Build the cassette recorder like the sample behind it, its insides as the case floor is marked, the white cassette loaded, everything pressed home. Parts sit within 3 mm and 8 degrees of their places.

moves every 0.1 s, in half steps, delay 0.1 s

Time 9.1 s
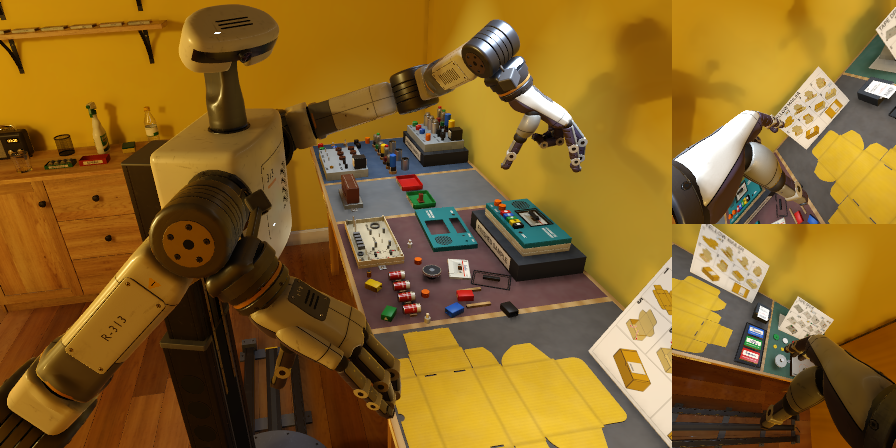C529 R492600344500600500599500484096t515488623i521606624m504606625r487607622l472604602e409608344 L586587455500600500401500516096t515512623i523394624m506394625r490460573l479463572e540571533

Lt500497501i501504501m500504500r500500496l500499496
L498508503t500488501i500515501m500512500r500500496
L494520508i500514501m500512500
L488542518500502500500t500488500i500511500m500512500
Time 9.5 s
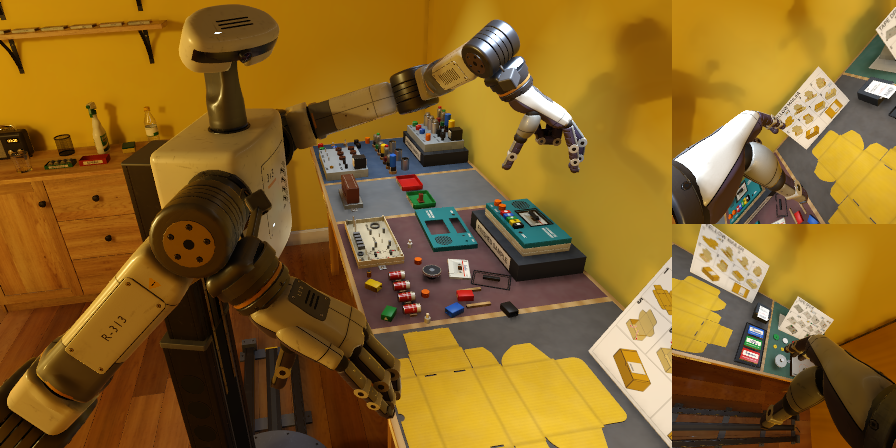C529 R492600344500600500599500484096t515488623i521606624m504606625r487607622l472604602e409608344 L586587455500600500401500516092t515508624i524401626m506399625r490460567l479461560e540571533

L483562529500504500500t500489500i500511500m500512500
L475586541500504500500t500487500i500511500m500512500
L471602548500506500500t500487500i500511500m500512500
L467612550500506500500t500489500i500511500m500512500e495560576
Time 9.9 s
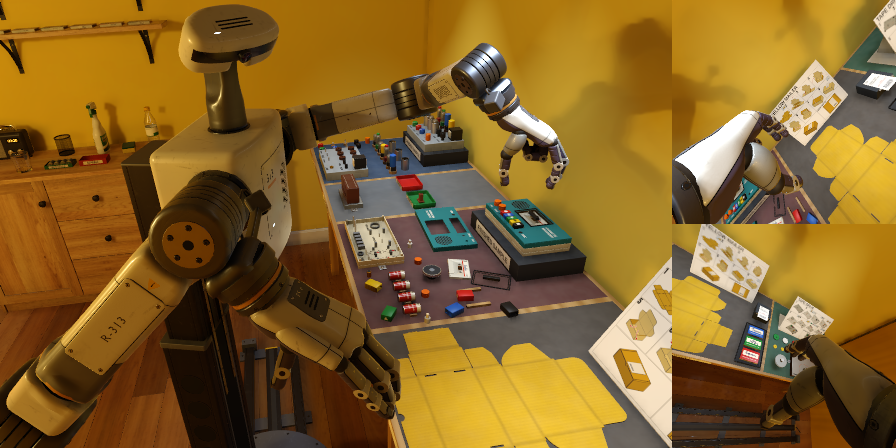C529 R492600343500600500599500484096t515488623i521606624m504606625r487607622l472604602e409608344 L583596459500600500402500518064t515494624i523416626m506413625r490460566l479461560e542579542

L468612551499506502500t500490500i500511500m500512500
L467614550501506503500t500491500i500506500m500505500
L467616550502506501500t500497500i500504500m500505500
L466616552500506500500t500497500
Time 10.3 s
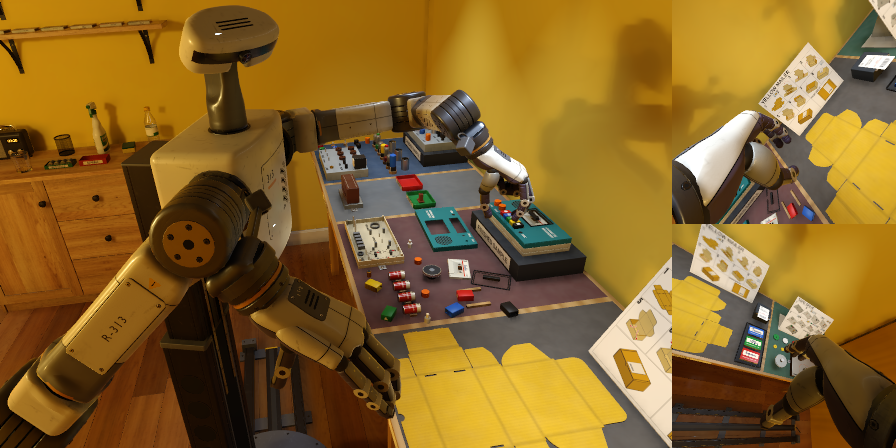C529 R492600344500600500599500484096t515488623i521606624m504606625r487607622l472604602e409608344 L576621470500600500402500522034t515478624i523430626m506429625r490460566l479461560e540592557

L467612553500506500500i500503499m500502499
L467614553500506500500t501488497i500507498m500506498r500500498l500500498e465552563
L467614550500506500500t500497500i500501500m500501500r500500499l501500500e463546559
L467614550500506500500t500501501i500498501r500500501l500500501
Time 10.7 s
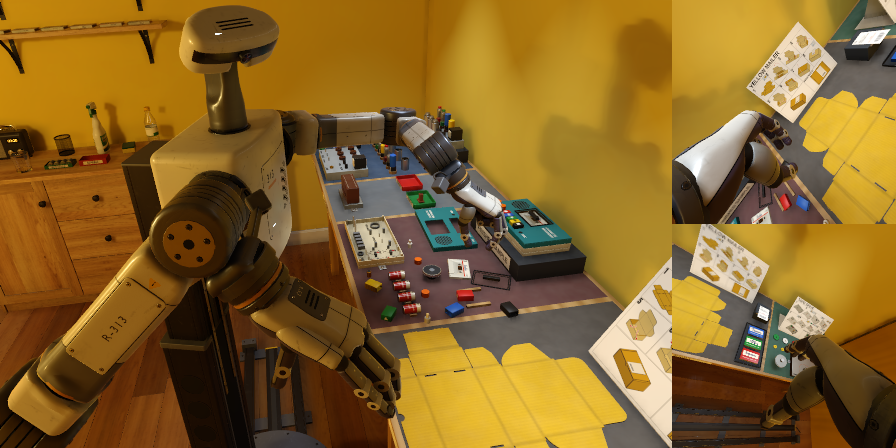C529 R492600344500600500599500484096t515488623i521606624m504606625r487607622l472604602e409608344 L570642479501600500403501526028t515476624i523433625m506432625r490460566l479461559e534604570

L467614550501506503500t499504501i500496501r500500501l500500501
L467614553500506500500
L467614553500506500500e452540547
L466614552500506500500e452536543
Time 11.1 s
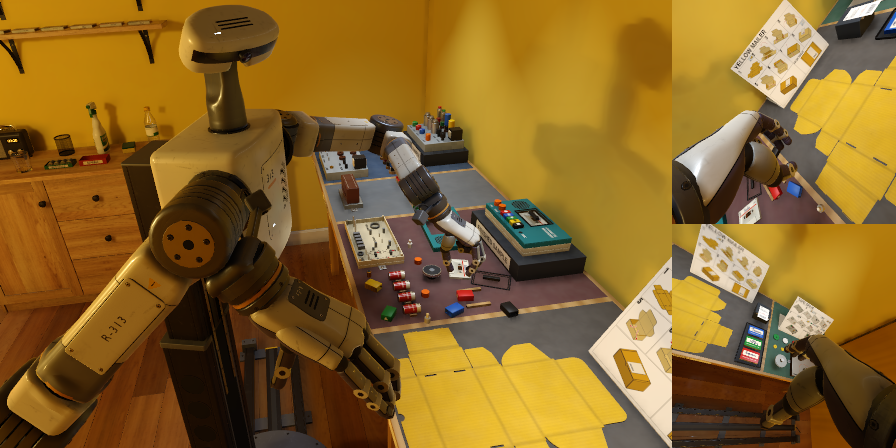C529 R492600344500600500599500484096t515488623i521606624m504606625r487607622l472604602e409608344 L562668491500600500405500530026t515474624i523432626m506433625r490460566l479461560e525614581

L467612550500506500500e454534537
L466614552500504500500e453534534
L468612551500504500500e457532529
L472602546500506500500e461528522
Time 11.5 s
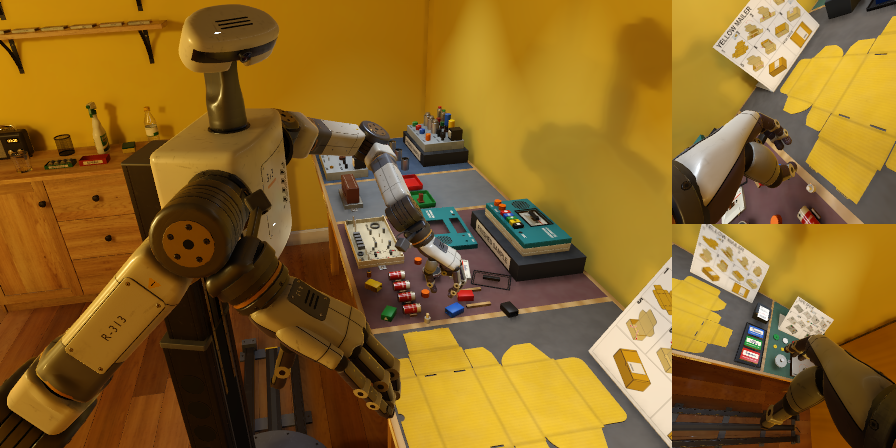C529 R492600344500600500599500484096t515488623i521606624m504606625r487607622l472604602e409608344 L556691501500600500406500534026t515474624i524432626m506433625r490460566l479461560e516621589

L474586538e467524517
L481560528500504500500
L488540518
L494518508
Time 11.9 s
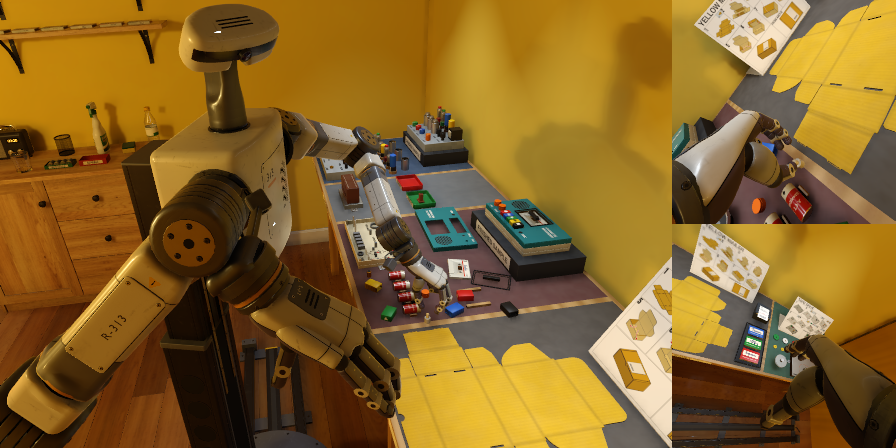C529 R492600344500600500599500484096t515488623i521606624m504606625r487607622l472604602e409608344 L551707509500600500407500537026t515474624i524432626m506433625r490460566l479461560e509626593

L498508503
hold
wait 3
L501502498
L501504498
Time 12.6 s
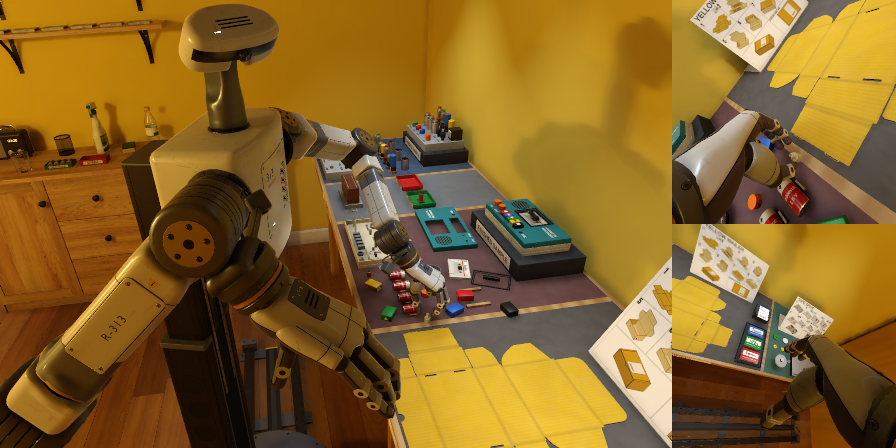C529 R492600344500600500599500484096t515488623i521606624m504606625r487607622l472604602e409608344 L550711511500600500407500537026t515474624i524432626m506433625r490460566l479461560e508627593

L500510500
L502514501
L502520501
L500524500
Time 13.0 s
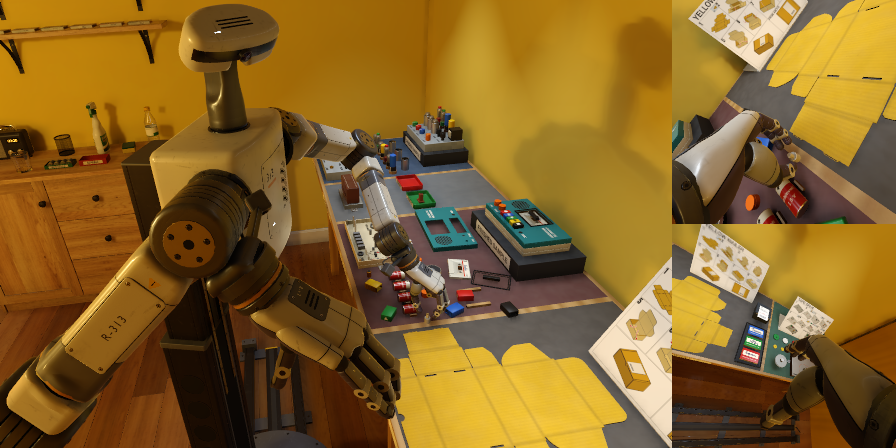C529 R492600344500600500599500484096t515488623i521606624m504606625r487607622l472604602e409608344 L550713510500600500407500537026t515474624i524432626m506433625r490460566l479461560e508628593

L499522502
L500518500
L502512501
L500510500t500495500i500506500m500505500
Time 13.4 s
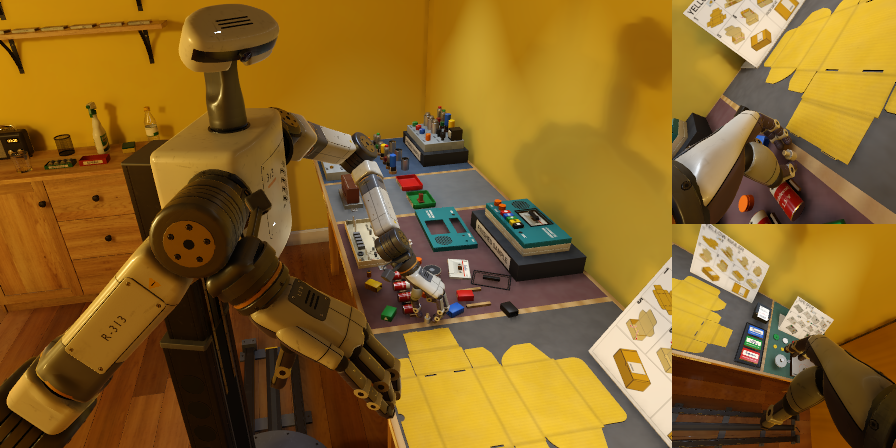C529 R492600344500600500599500484096t515488623i521606624m504606625r487607622l472604602e409608344 L550717511500600500407500537026t515474624i524432626m506433625r490460566l479461560e508630592

hold
Lt500495500i500506500m500505500
Lt500496500i500506500m500505500
Lt500496500i500506500m501505500
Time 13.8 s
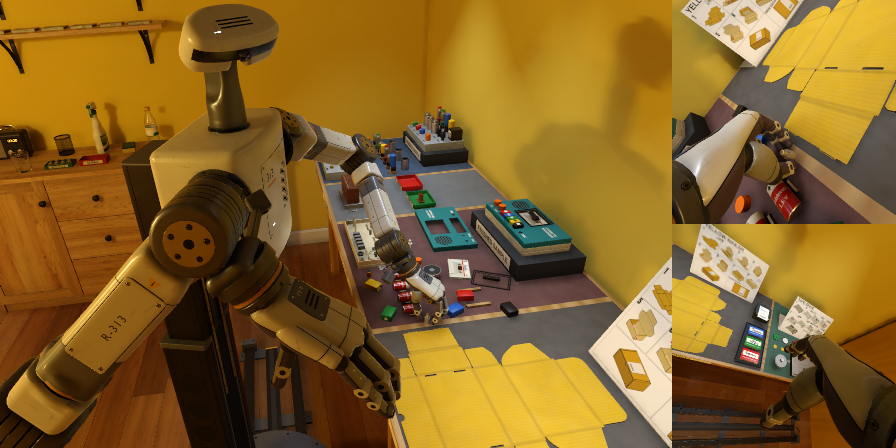C529 R492600344500600500599500484096t515488623i521606624m504606625r487607622l472604602e409608344 L550718511500600500407500537016t515469624i524438626m506438625r490460566l479461560e508631591

Lt500496500i500506500m501505500
Lt500498500i500507499m500505500
Lt500497499i500503499m500501499
Lt501490497i499504498m499503498r500500498l500500498
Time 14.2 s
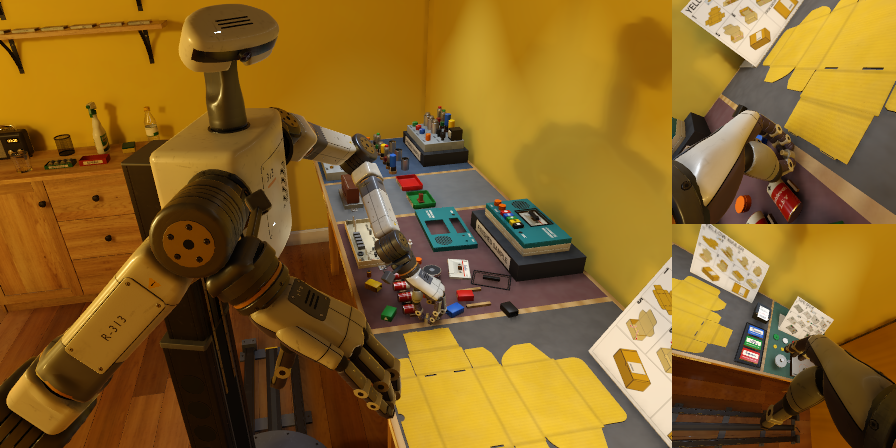C529 R492600344500600500599500484096t515488623i521606624m504606625r487607622l472604602e409608344 L550718511500600500407500537009t515467625i524444626m507443626r490460566l479461560e508631591

Lt502483494i498505497m499505496r500500497l501500497
Li498506497m499506497r500500497
L500496500i498508497m500507497r500500497l501499497
L498492499r500500497
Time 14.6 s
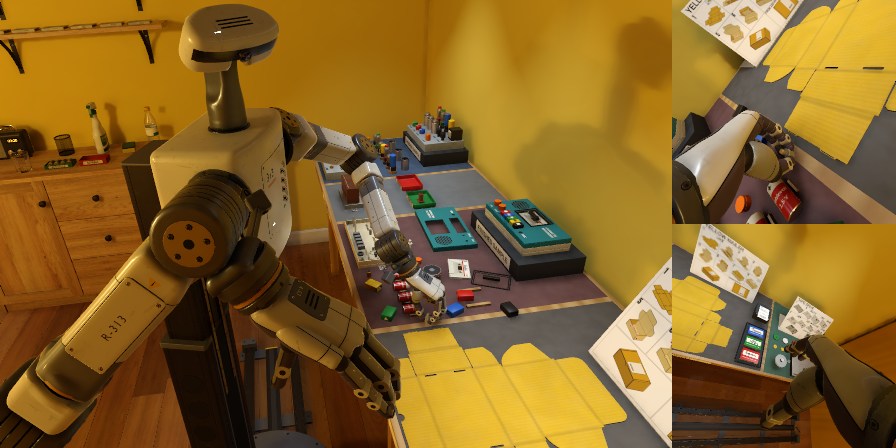C529 R492600344500600500599500484096t515488623i521606624m504606625r487607622l472604602e409608344 L550718511500600500407500537006t515465624i524444625m506443625r490460564l479461557e508631591

L500482500r500500497l500500498
L500476500r500500497l500500498
L499468504
L497466512t501486496r500499497l500499498e499474516
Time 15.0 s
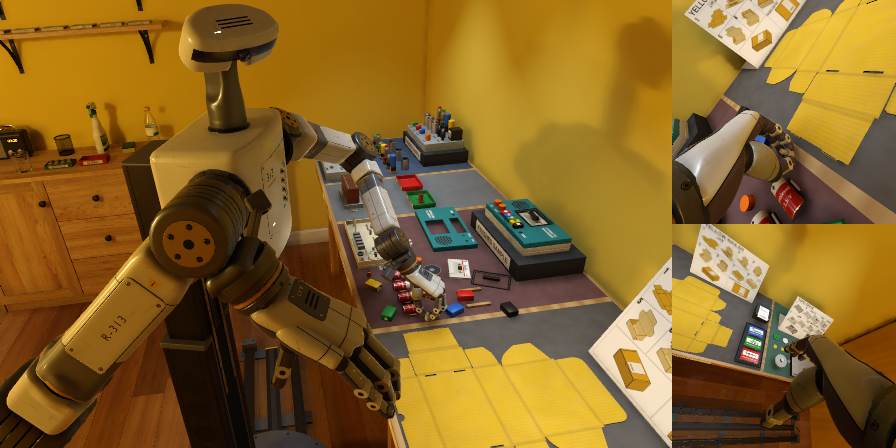C529 R492600344500600500599500484096t515488623i521606624m504606625r487607622l472604602e409608344 L550715511500600500407500537006t516464624i524444625m506443625r490460560l479460554e508629592

L493468532
L489476553
L483484583t501486495r499499499l500499499
L477490603
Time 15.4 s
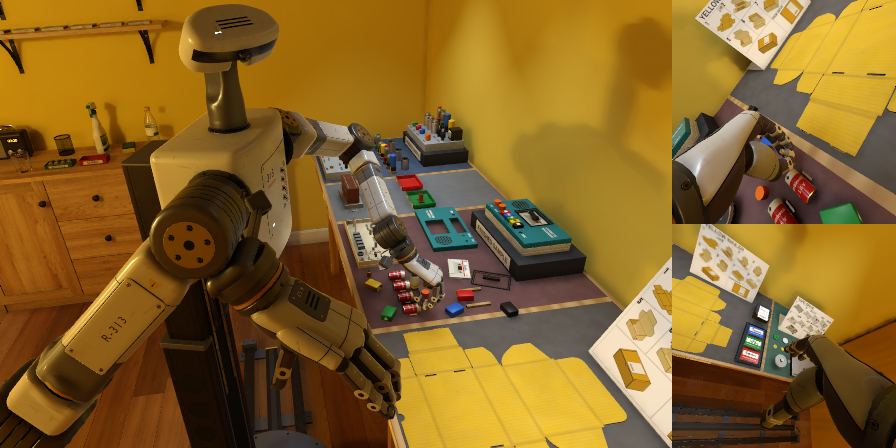C529 R492600343500600500599500484096t515488623i521606624m504606625r487607622l472604602e409608344 L549709516500600500407500537006t515464624i524444625m506443625r490459557l479459552e505623598

L474496618
L475498620r500498499l500500499
L476498623
L475498620
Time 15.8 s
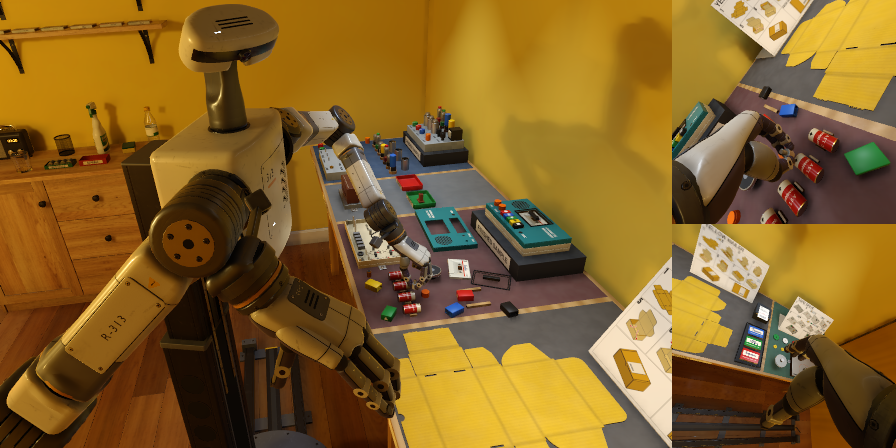C529 R492600344500600500599500484096t515488623i521606624m504606625r487607622l472604602e409608344 L545708536500600500407500537006t515464624i524444625m506443625r490459557l478458551e491612610

L474498622
L473498624
L476498623
L476500616
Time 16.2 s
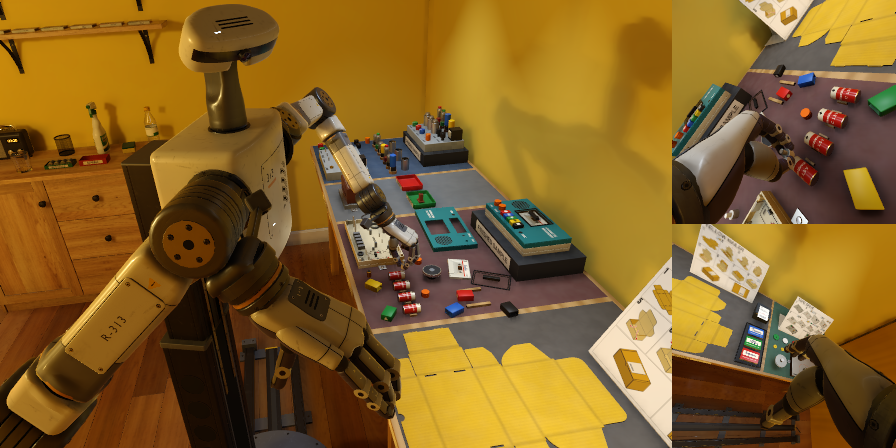C529 R492600344500600500599500484096t515488623i521606624m504606625r487607622l472604602e409608344 L540707560500600500407500538006t515464624i524444625m506443625r490457556l478458551e478600616

L479500592
L484500567
L492498548
L491500547
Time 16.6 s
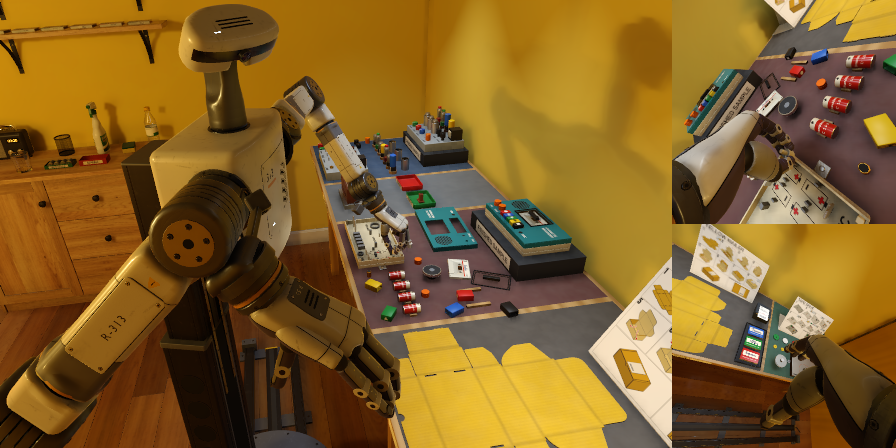C529 R492600344500600500599500484096t515488623i521606624m504606625r487607622l472604602e409608344 L535707581500600500407500538006t515464624i524444625m506443625r490457556l478458551e471593618

L489500548
L489500553
L488500554
L487500559
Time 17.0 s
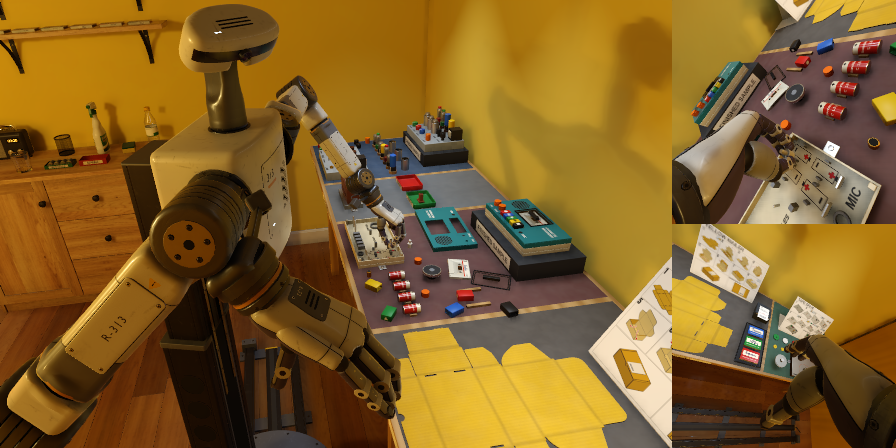C529 R492600344500600500599500484096t515488623i521606624m504606625r487607622l472604602e409608344 L533707592500600500407500537006t515464624i524444625m506443625r490457556l478458551e464593618

L487500559
L487498570
L481498590
L480502595
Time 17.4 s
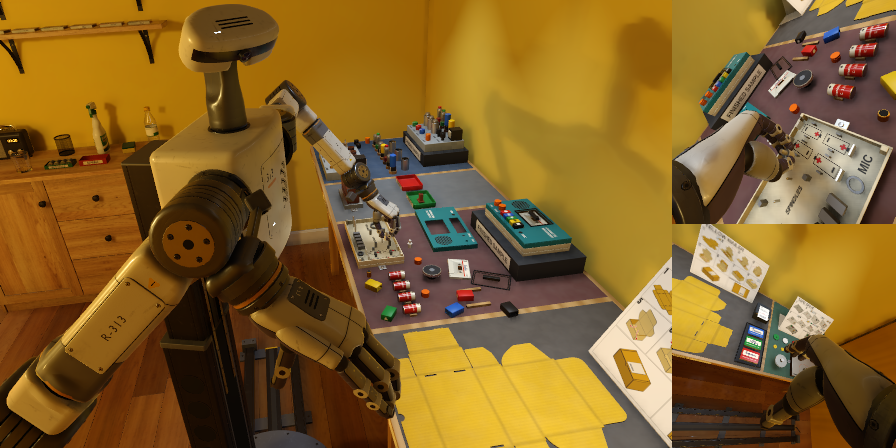C529 R492600344500600500599500484096t515488623i521606624m504606625r487607622l472604602e409608344 L531707603500600500407500538006t515464624i524444625m506443625r490457556l478458551e456596618

L482504582
L491508554
L494510530e513506502
L498512513t500486495e525492502
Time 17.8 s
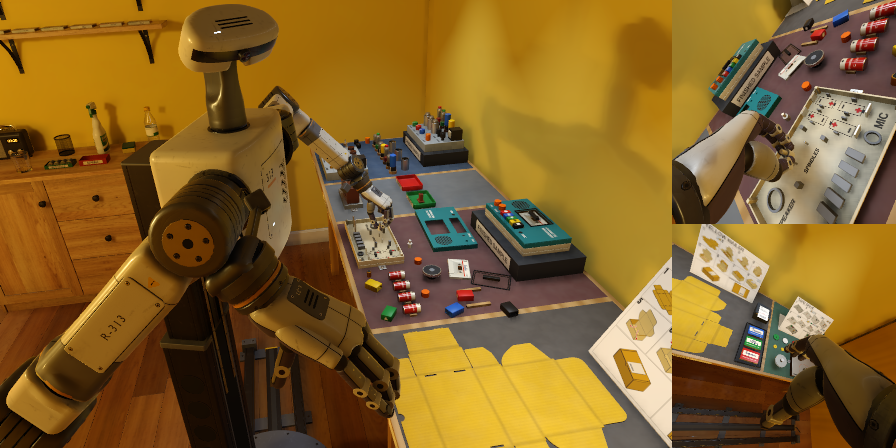C529 R492600344500600500599500484096t515488623i521606624m504606625r487607622l472604602e409608344 L527707621500600500407500537006t515464624i524444625m506443625r490457556l478458551e452600618

L499512504e529488503
L500510500e523488501
L500506500e516494501
Le509498501
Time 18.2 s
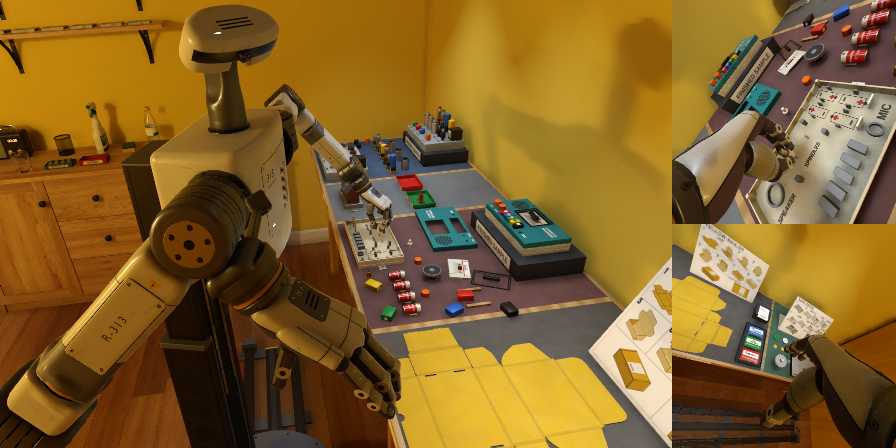C529 R492600344500600500599500484096t515488623i521606624m504606625r487607622l472604602e409608344 L526709623500600500407500538006t515464624i524444625m506443625r490457556l478458551e456598618

L500502500
hold
hold
hold
L500500500498500499500e504500501
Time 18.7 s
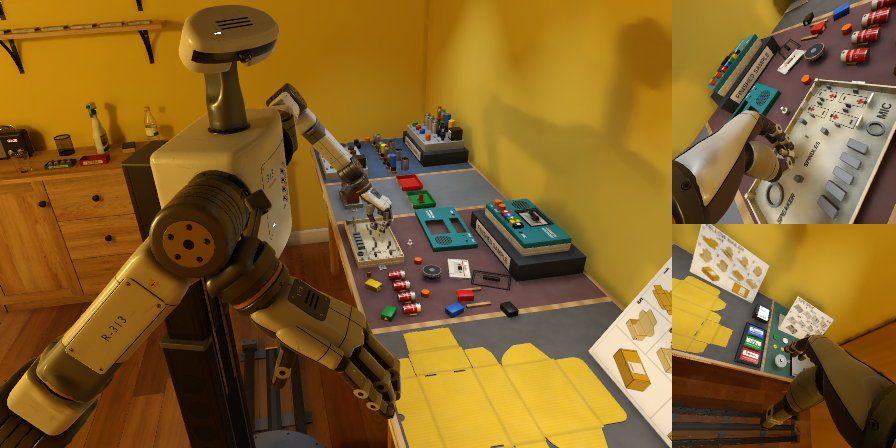C529 R492600344500600500599500484096t515488623i521606624m504606625r487607622l472604602e409608344 L526710623500600500407500537006t515464624i524444625m506443625r490457556l478458551e457598618

L499502502498500496500e507496500
L499504502498500496500e514492500
L497506501498500496500e519492501
L500506500e522494500
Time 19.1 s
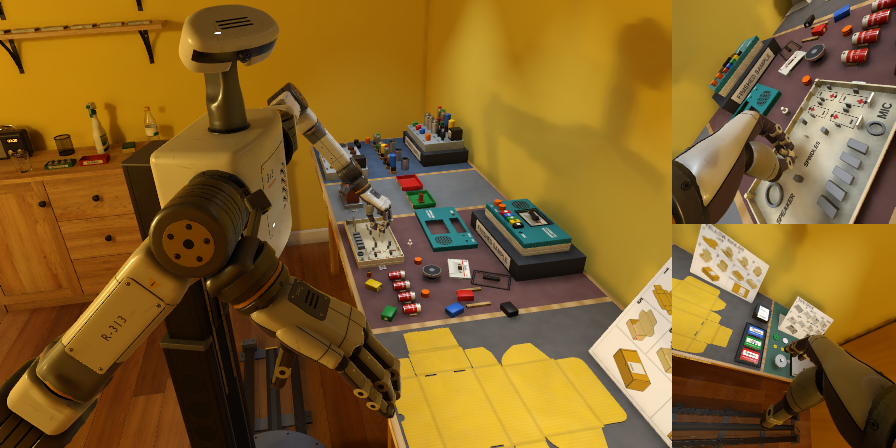C529 R492600344500600500599500484096t515488623i521606624m504606625r487607622l472604602e409608344 L526710623502600499407502537006t515464624i524444625m506443625r490457556l478458551e459597618

L500508500e519500501
L500510500e520498499
L500510500
L500508500
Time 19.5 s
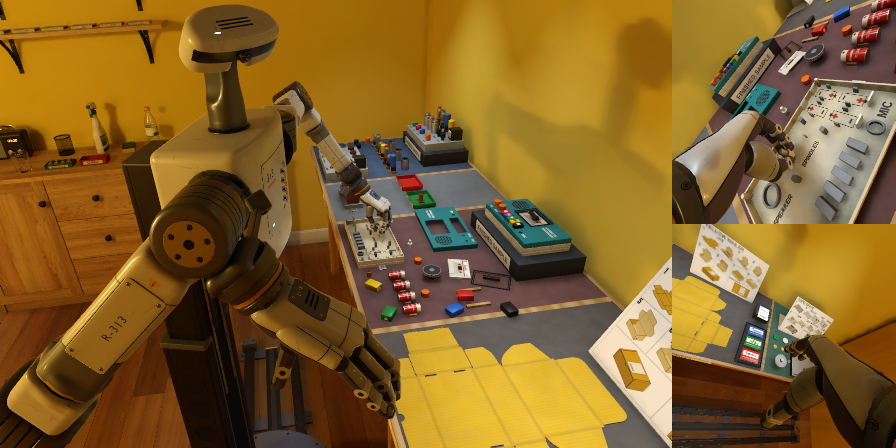C529 R492600344500600500599500484096t515488623i521606624m504606625r487607622l472604602e409608344 L526712623503600498407503537006t515464624i524444625m506443625r490457556l478458551e463597618

L500510500
hold
L499508502
hold
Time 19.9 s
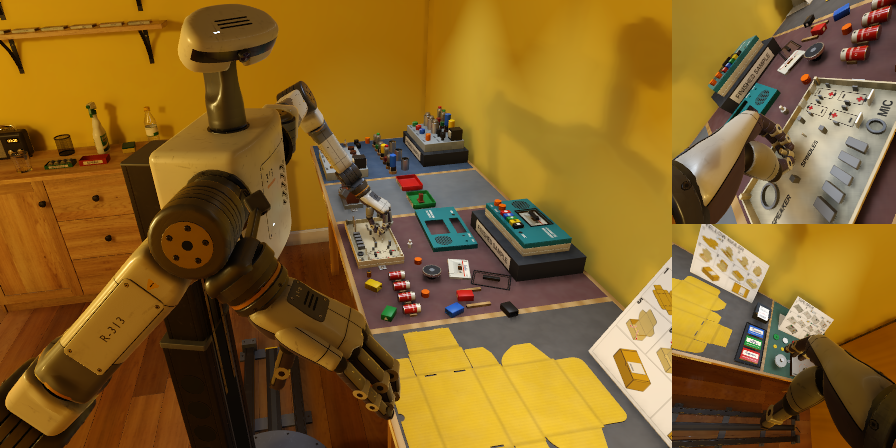C529 R492600343500600500599500484096t515488623i521606624m504606625r487607622l472604602e409608344 L526713623503600498407504537006t515464624i524444625m506443625r490457556l478458551e466596618

hold
hold
L500510500t502483494i498510497m500509496
L500512500t502482493i498510496
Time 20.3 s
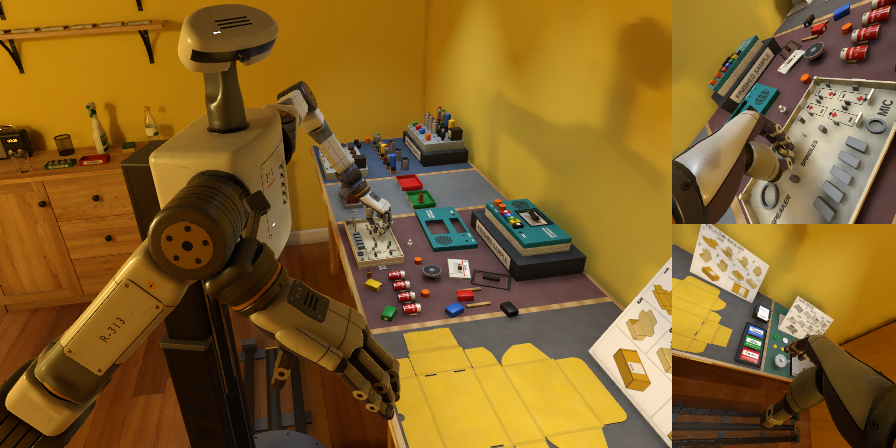C529 R492600343500600500599500484096t515488623i521606624m504606625r487607622l472604602e409608344 L526713623503600498407504537006t515464624i524444625m506443625r490457556l478458551e466596618

L499518502
L499522502m499509496
L499522502
L499520502
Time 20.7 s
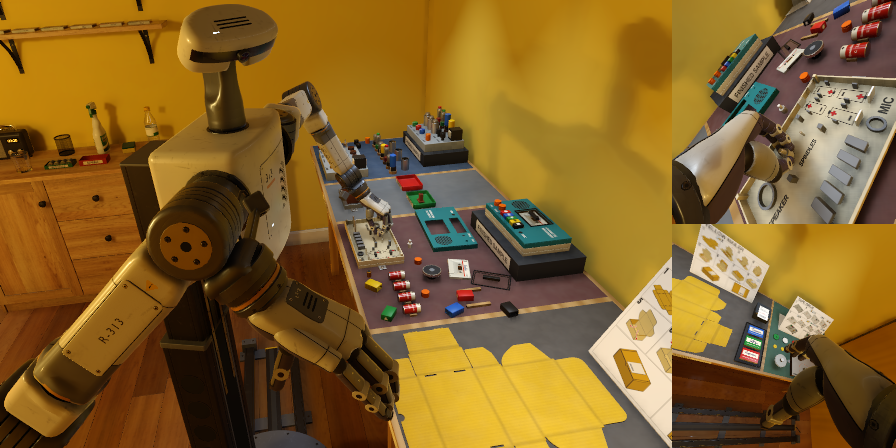C529 R492600343500600500599500484096t515488623i521606624m504606625r487607622l472604602e409608344 L527715623503600498407504537005t515465624i524445625m506443624r490457556l478458551e470597618

hold
L499510502
L499502502
L499498502t502486496i498507498m500507498
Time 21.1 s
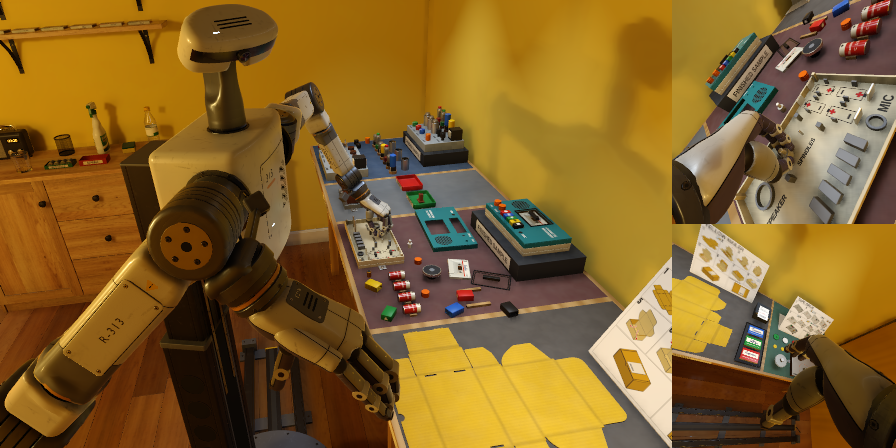C529 R492600343500600500599500484096t515488623i521606624m504606625r487607622l472604602e409608344 L526716623503600498407504537005t515464623i524445625m506443624r490457556l478458551e472597617

L499498502t501495499i499502499m500502499
Lt500501500i500499500m500499500
Lt500503499i500498499m500497499
L500500500t500505500i500496500m500496500
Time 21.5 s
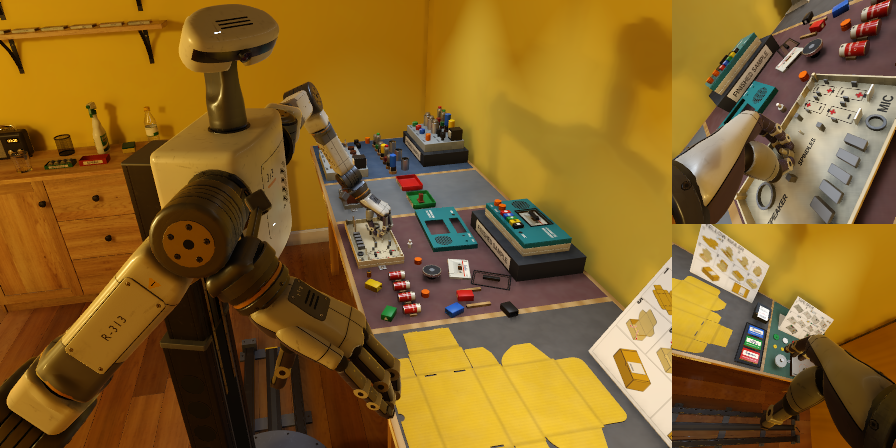C529 R492600344500600500599500484096t515488623i521606624m504606625r487607622l472604602e409608344 L526715623503600498407503537009t515466624i524443625m506441625r490457556l478458551e470597618

Lt500504500m500497500
Lt500501500i500498500m500498500
Li500497500m500498500r500501502l500501502
Lt500500501i500497500r500503504l500501503
Lt500501501i500497500r500502506l501502506
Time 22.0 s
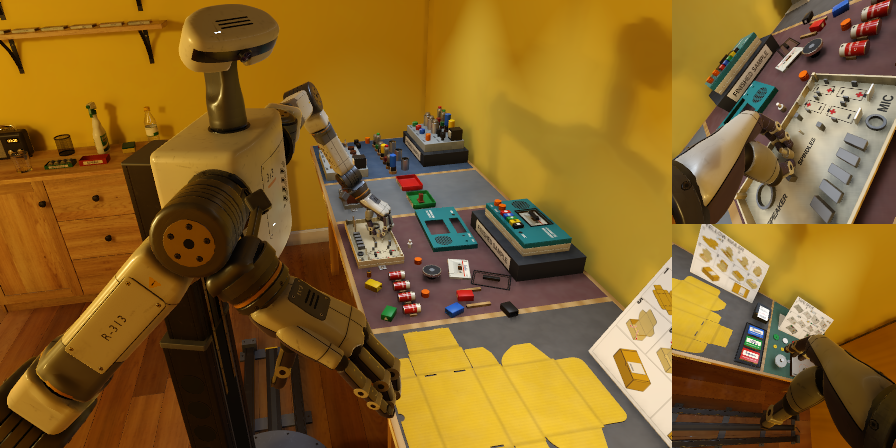C529 R492600344500600500599500484096t515488623i521606624m504606625r487607622l472604602e409608344 L526715623503600498407503537016t515469623i524439625m506438625r490457556l478459551e470597618

Lm500499500r500501503l501500504
L500494500r500500502l500500502
L500488500501500503500r500500502l500500502
Re498500499 L497478501e479486503
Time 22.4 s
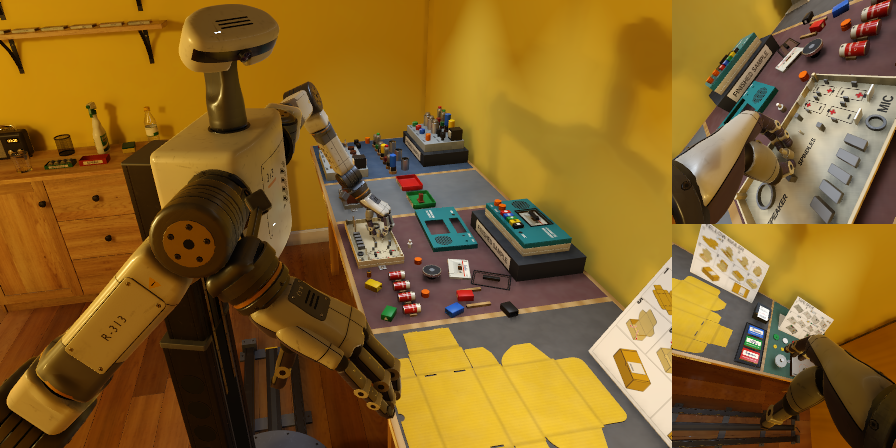C529 R492600344500600500599500484096t515488623i521606624m504606625r487607622l472604602e409608344 L526715623503600498407503537019t515470624i524436625m506436625r490460562l478460556e470597618

L497472501502500504500t500495500i500504500m500504500r500500504l501501503e478482504
L498476503e481484504
L503484502502500501500t500495500i500505500m500504500e489490502
L502494501t500496500i499505500m500504500e496496502
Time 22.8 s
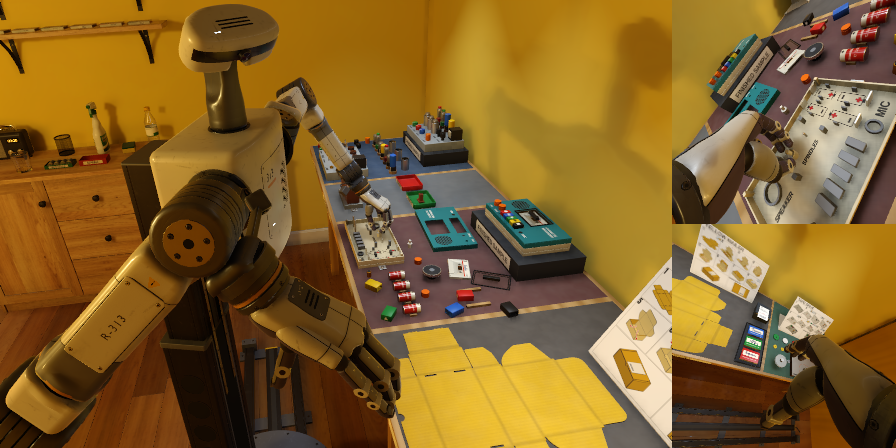C529 R492600344500600500599500484096t515488623i521606624m504606625r487607622l472604602e409608344 L526711623500600499407501537015t515468625i524438625m506438625r490460565l479461559e465594618

Lt500499500i499500500m500499500e499500502
L500504500t501494498i499502499m500502499r500500499l500500499
L498510499t500499500i500502500m500503500r500501500l501500500
L498516499t501494498i500503499m500503499r500500499l500500499
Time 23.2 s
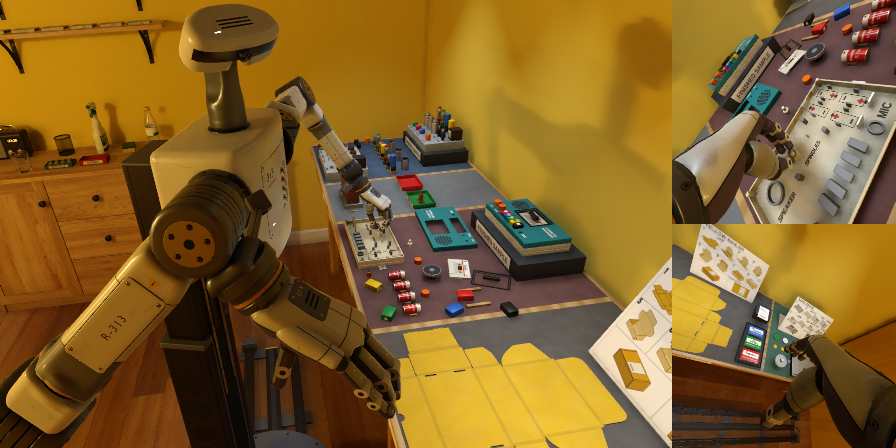C529 R492600344500600500599500484096t515488623i521606624m504606625r487607622l472604602e409608345 L526710623500600500407500537006t515463624i523442625m506441625r490460566l479461559e465593618

L500520500i500503499r500499498l500499498
L502520501t501494498i499503499m500502499r500500497l500500498
L502520501t500495498i499503499r500500497l500500497
L499518502t500493498r500500497l500500498
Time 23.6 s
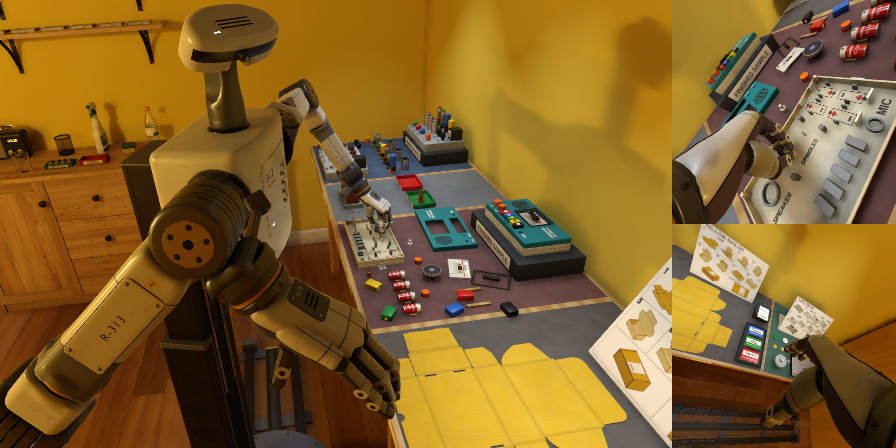C529 R492600343500600500599500484096t515488623i521606624m504606625r487607622l472604602e409608344 L526713623501600500407501537000t516460623i523445624m506445623r490459564l479460558e468595618

L499520502t500491497i500503499l501499498
Lt501490497i500504499m500501500r500499498l501499498
Lt501489496m500502500r500499498
L499518502
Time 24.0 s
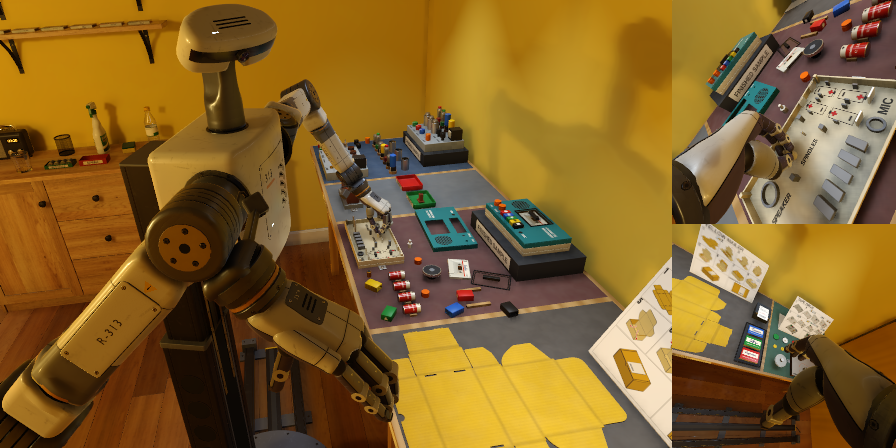C529 R492600343500600500599500484096t515488623i521606624m504606625r487607622l472604602e409608345 L526713623501600500407501537000t515460623i523446624m506446622r490459561l479460555e469595618

Lt501487495i499504498m500502500r500499498l500499498
hold
L499514502t501488496i499504499l500500499
L499504502t500497499i499499500m500497502r500500502l501501502
